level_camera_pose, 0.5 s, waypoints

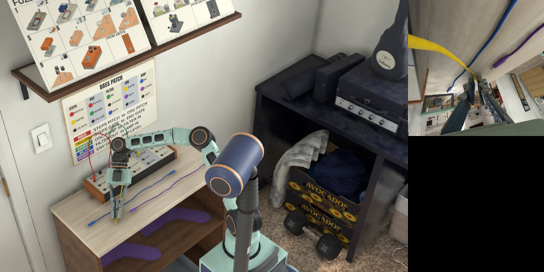R -336 1509 1391, -3 67 -74, 100 -1 -5, 9. Base. Camera 1532, 1 62 78, 100 -1 0
R416877598497567426600499495009 B500500500

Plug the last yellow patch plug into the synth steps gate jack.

R415872599494569428600505496000
